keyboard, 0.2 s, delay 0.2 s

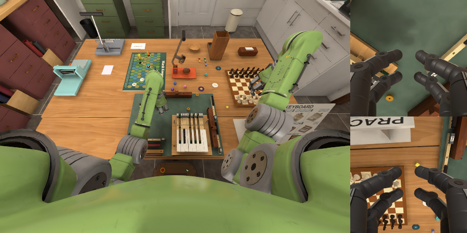R 439 503 408, 0 100 0, -100 0 1, 17, tips 18 -17 146, 18 17 147, -18 16 147, -18 -16 147. L -91 646 377, 1 100 -2, -62 2 79, 17, tips 19 17 146, 18 -17 147, -18 -17 147, -18 17 147. Base. Head 0 63. Camera 1566, 0 89 45, 100 0 0

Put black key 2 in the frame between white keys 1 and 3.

L> a32 f1 w29 e11 x1
